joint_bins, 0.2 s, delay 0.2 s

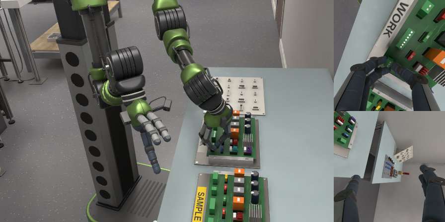R joints 44 6 129 0 -109 -1, 459 -582 258, 67 -62 -41, 30 -28 91, 126, tips 0 -75 146, 12 74 147, -12 74 147. L joints -54 49 34 -34 -89 -86, 490 -256 43, -13 -1 -99, 77 63 -11, 1, tips 0 10 144, 12 -13 146, -12 -3 144. Torso joints 693. Base. Camera 767 -1145 787, -37 75 -54, 92 39 -8

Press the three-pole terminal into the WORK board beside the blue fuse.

128 128 128 128 128 128 255 128 128 128 128 128 128 128 128 128 128 129 126 128 129 128 0 128 125 126 128 128 128 128 130 127 128 128 128 128
